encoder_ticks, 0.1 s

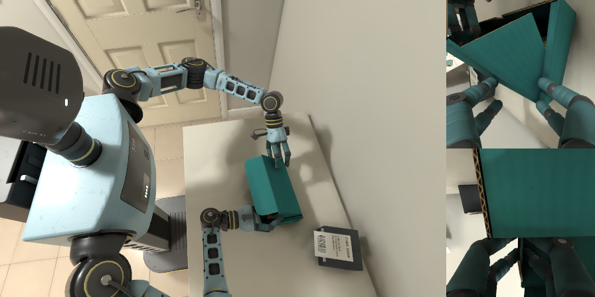R joints 51 39 -106 115 -42 -91 23, 482 -119 910, 99 -5 -9, 6 100 6, 0, tips 18 -6 130, 19 6 130, -19 7 131, -19 -5 131. L joints 58 40 -67 81 103 -61 -60, 536 78 910, 4 -69 -73, -4 72 -69, 53, tips 19 31 130, 19 -38 131, -19 -35 131, -19 31 130. Torso joints 716. Base. Camera 324 -246 1659, 2 48 -88, 99 -13 -6
2624,2492,837,3361,1567,1013,2313,0,18,-6,130,19,6,130,-19,7,131,-19,-5,131,2712,2502,1282,2974,3218,1350,1368,53,19,31,130,19,-38,131,-19,-35,131,-19,31,130,716,0,0,2048

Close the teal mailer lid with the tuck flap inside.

2628,2499,831,3363,1560,1024,2313,1,18,5,125,19,-10,121,-19,-9,123,-19,15,119,2707,2495,1279,2966,3216,1355,1361,55,18,39,131,19,-33,131,-19,-35,131,-19,39,131,715,0,0,2048
